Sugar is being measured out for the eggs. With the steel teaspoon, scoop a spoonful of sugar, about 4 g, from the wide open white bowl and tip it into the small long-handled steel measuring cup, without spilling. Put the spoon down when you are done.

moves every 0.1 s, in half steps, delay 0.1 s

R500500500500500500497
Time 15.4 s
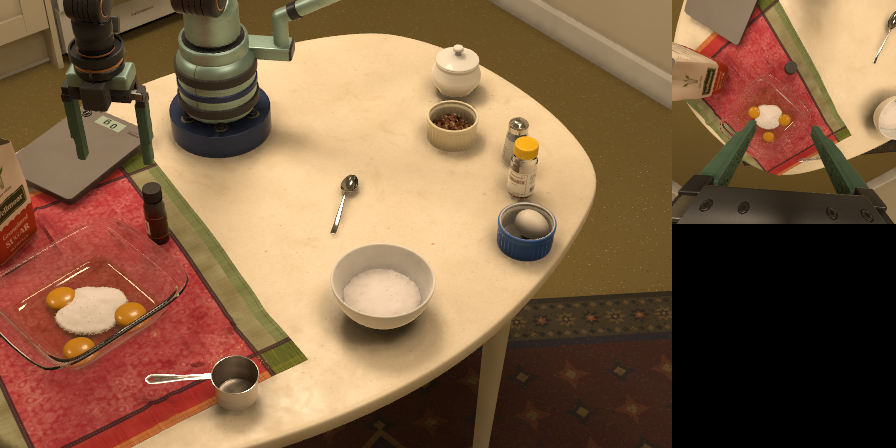C542 R425733544500600499599500488080

R508504503500502500500
R520510510500504500489
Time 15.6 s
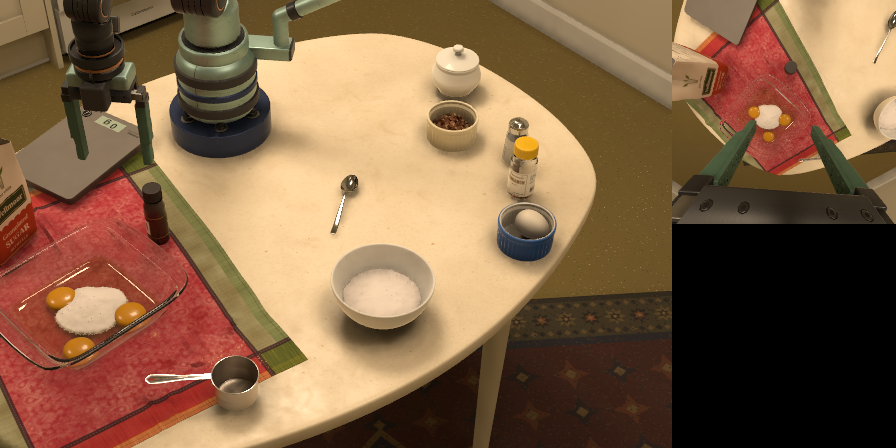C542 R425734545500600499599500487077

R541522522500508500500
R563534534500512500491
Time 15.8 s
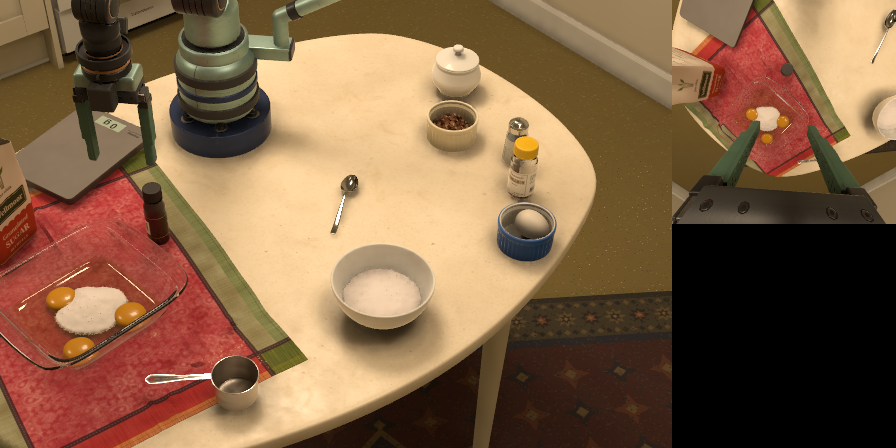C542 R428735546500600499599500485069

R578542540500514500500
R584544542500514500492
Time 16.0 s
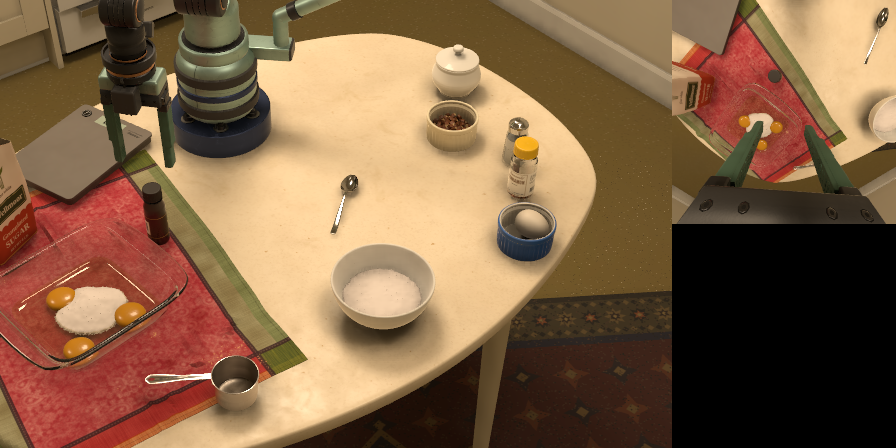C542 R438741551500600499598500479060

R587544545500512500500
R585546547500510500492
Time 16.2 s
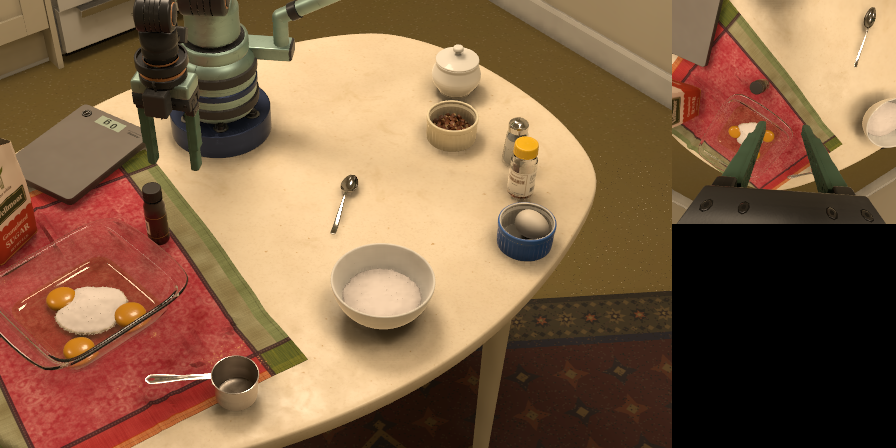C542 R448746556500600499597500474052

R585548547502508501500
R587548545503506500493
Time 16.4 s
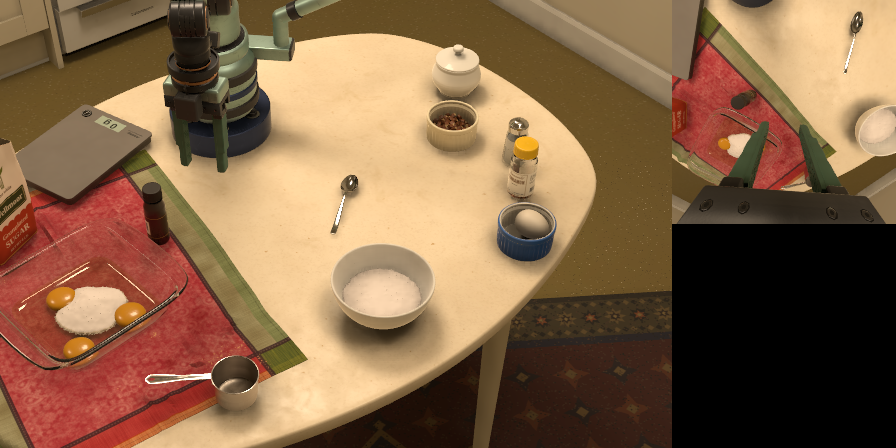C542 R457751561500600499596500471044

R585548544500504500500
R581552543500502500496
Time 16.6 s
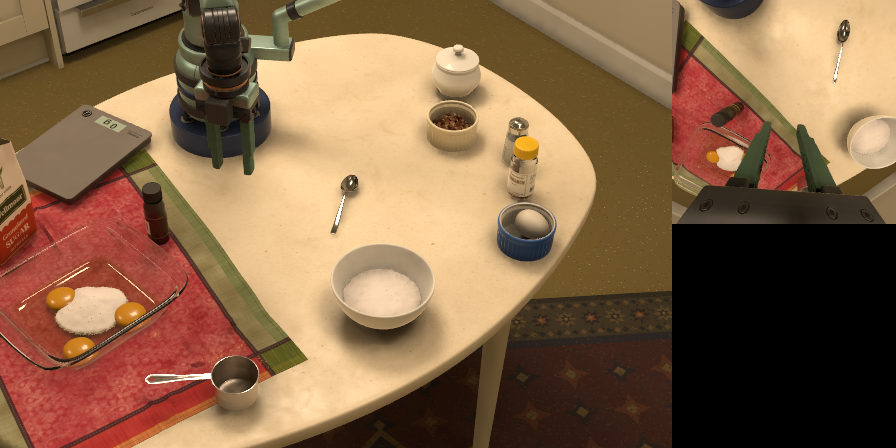C542 R467756566500600500595500470037

R579554542
R579556542
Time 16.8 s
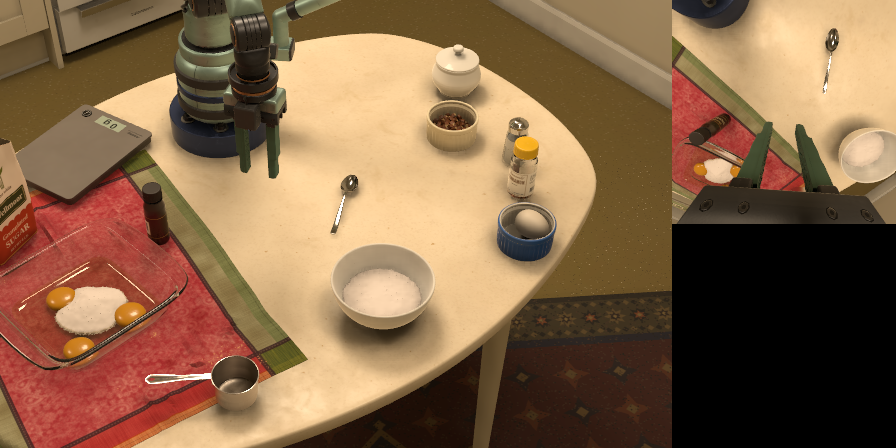C542 R475762570500600500595500470033

R576558539500496500500
R572562538500494500500
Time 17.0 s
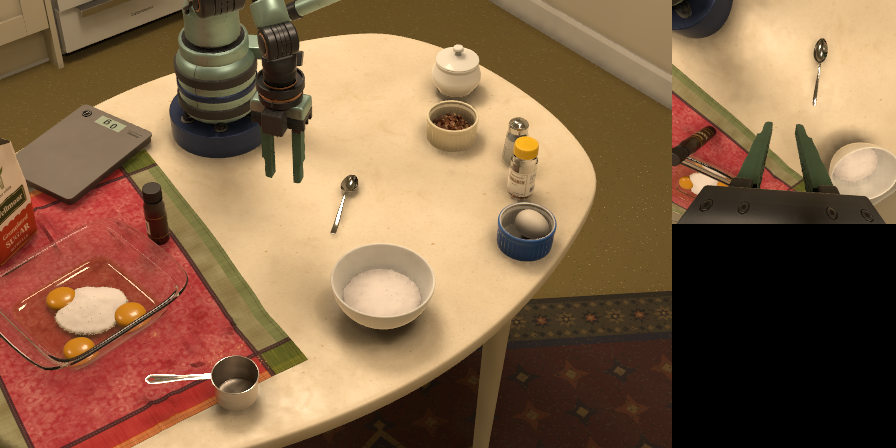C542 R484769575500600500596500471033

R567564535500494500500
R564562532500494500500
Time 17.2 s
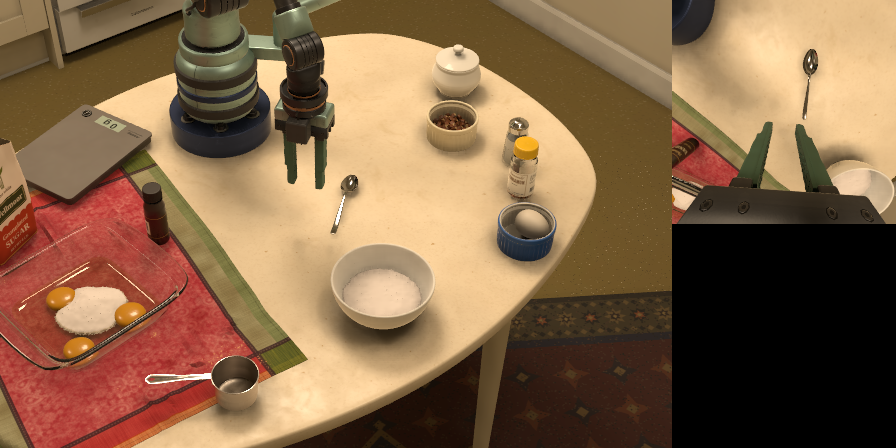C542 R491776579500600500596500473033

R552550525498494499500
R535534514498496499500
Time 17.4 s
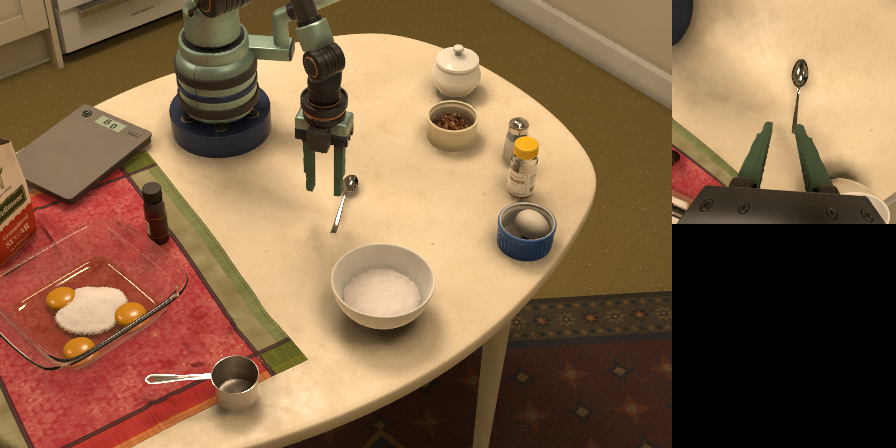C542 R497782582500600500597500475033

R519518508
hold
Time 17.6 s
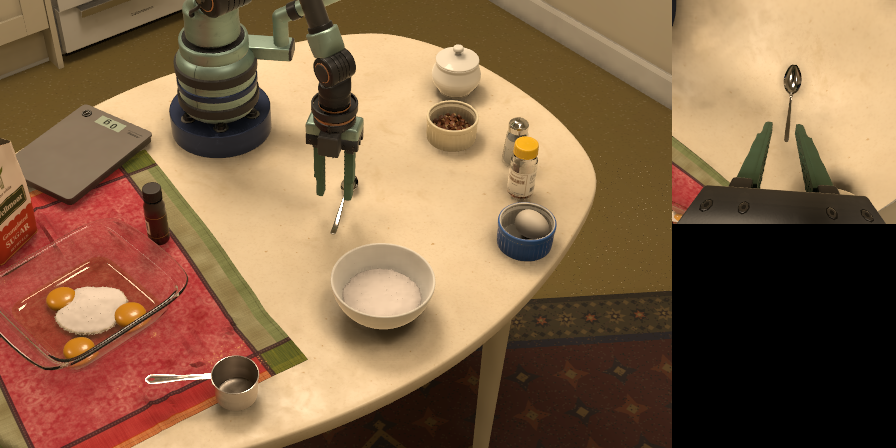C542 R500784583500600500597500475033

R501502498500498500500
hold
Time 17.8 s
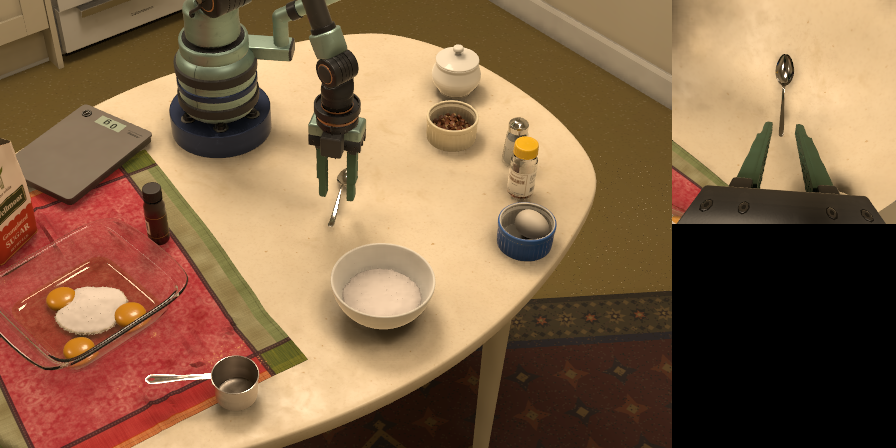C542 R500784583500600500597500476033

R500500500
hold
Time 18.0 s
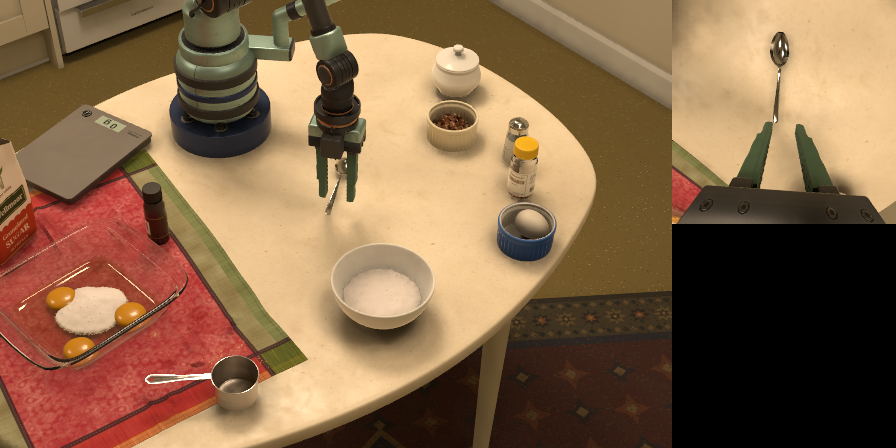C542 R500784583500600500597500476033

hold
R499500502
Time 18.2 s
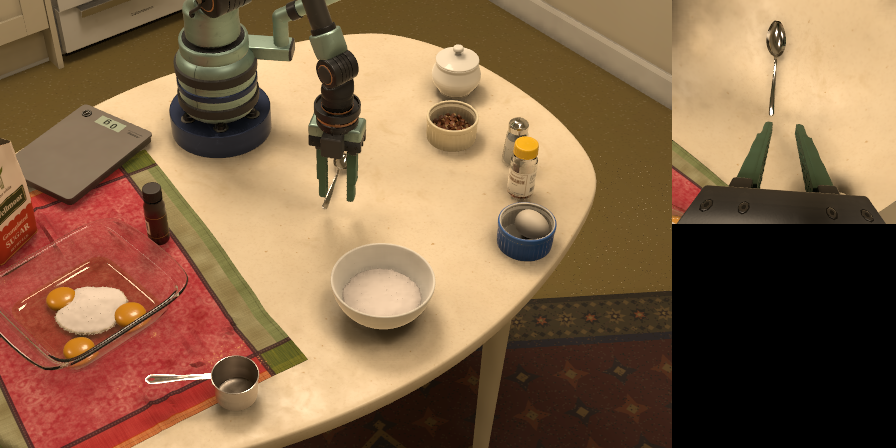C542 R500784583500600500597500476033

R499502512
R497504526
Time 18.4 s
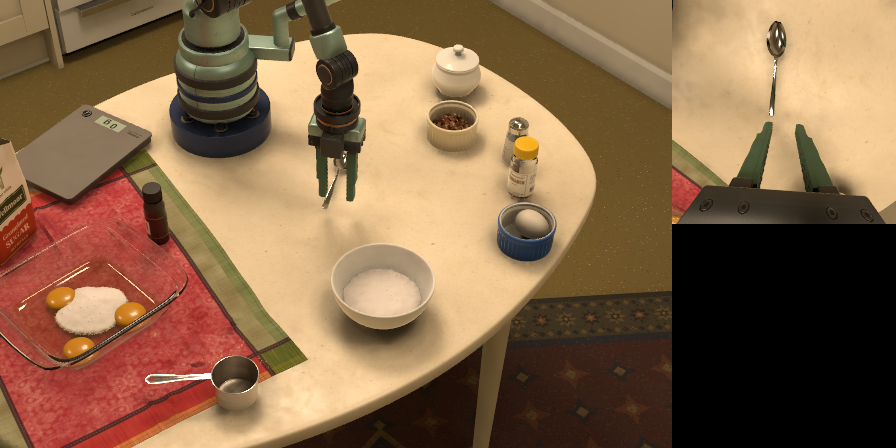C542 R500784584500600500597500476033

R496508545
R494514553500498500500
